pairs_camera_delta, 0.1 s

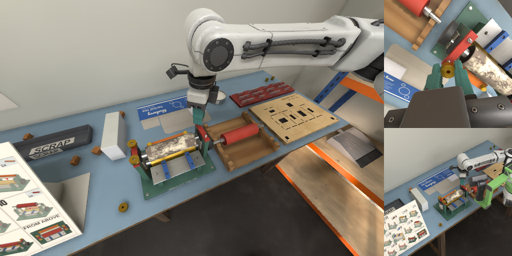R 24 -35 420, 0 65 76, -29 73 -62, 24. Base. Head -25 50. Camera 479, 0 -64 -76

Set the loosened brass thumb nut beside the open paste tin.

position x=+6 y=-17 z=+0 rotation rx=+0.0 ry=+5.1 rz=+6.0 grip=-24 | base forward=+0 left=+0 turn_left=+0.0
